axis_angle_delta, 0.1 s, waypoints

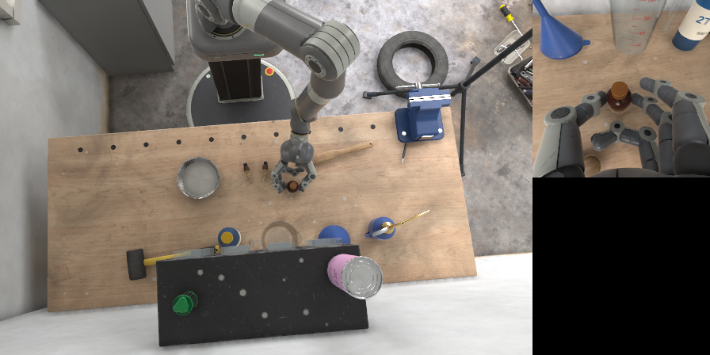R 528 177 43, 75 -16 -64, -20 -98 0, 38, tips 0 -36 176, 30 39 178, 0 26 178, -30 -25 119. Camera 719 64 1436, -16 2 -99, 8 100 0

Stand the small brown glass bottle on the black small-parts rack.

position: -0.1 0.0 0.0; rotation: 0.20 0.52 -0.83 0.7; gripper: 2.2; thumb: 0.0 0.2 -0.1; index: 0.0 0.1 0.0; middle: 0.0 -1.0 -0.1; ring: 0.0 0.0 0.1
